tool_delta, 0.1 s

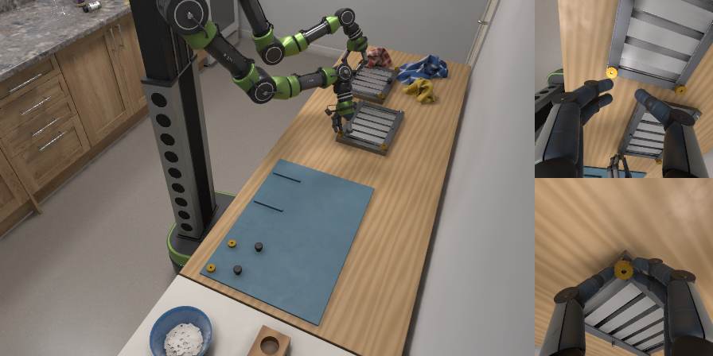R 300 996 1308, -1 100 1, -40 -2 92, 26, tips 0 -22 145, 12 21 145, -12 21 146. L 392 906 1669, 0 100 -1, 95 0 -31, 30, tips 0 24 145, 12 -23 146, -12 -23 147. Base. Camera 1904, 0 69 72, 100 0 0

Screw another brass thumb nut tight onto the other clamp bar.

R500499500501501418504t500498500i500501501m500502501 L500500500500500500501t500499500i500500500m500500500 B500500500
